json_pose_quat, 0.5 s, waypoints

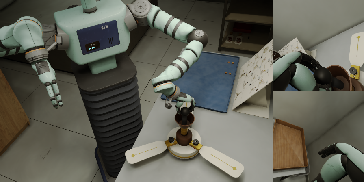R 470 -240 1411, 0 0 -100, 100 0 0, 81, tips 13 -10 103, 18 89 104, 3 90 105. L 446 242 1074, 0 0 -100, -16 -99 0, 38, tips 14 -14 104, 18 -66 105, 3 -65 104. Base. Camera 1129 -182 1938, -71 22 -67, 38 92 -10
{"right": {"position": [0.470, -0.240, 1.411], "rotation": [0.001, 0.707, 0.707, 0.001], "gripper": 0.081, "thumb": [0.013, -0.010, 0.103], "index": [0.018, 0.089, 0.104], "middle": [0.003, 0.090, 0.105]}, "left": {"position": [0.446, 0.242, 1.074], "rotation": [0.001, 0.997, -0.081, -0.001], "gripper": 0.038, "thumb": [0.014, -0.014, 0.104], "index": [0.018, -0.066, 0.105], "middle": [0.003, -0.065, 0.104]}, "base": [0.000, 0.000, 0.000]}

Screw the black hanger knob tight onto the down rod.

{"right": {"position": [0.471, -0.240, 1.410]}, "left": {"position": [0.447, 0.242, 1.072], "rotation": [0.000, 0.996, -0.091, 0.000], "gripper": 0.049, "thumb": [0.013, -0.008, 0.104], "index": [0.018, -0.070, 0.105], "middle": [0.003, -0.069, 0.104]}}
